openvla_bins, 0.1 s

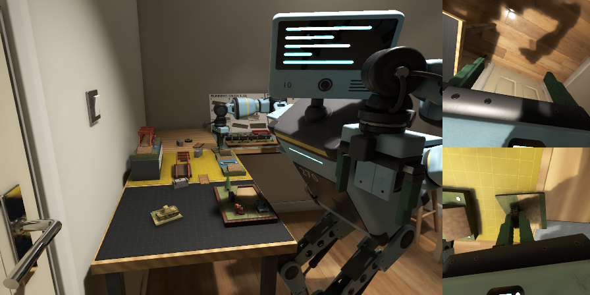R -7 0 1487, -1 96 27, -45 -25 86, 11. L 251 88 457, 0 96 28, 36 26 -89, 110. Base. Camera 442, 0 -96 -28

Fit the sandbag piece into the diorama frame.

128 119 125 128 128 128 0 128 128 128 128 128 128 255 128 128 128
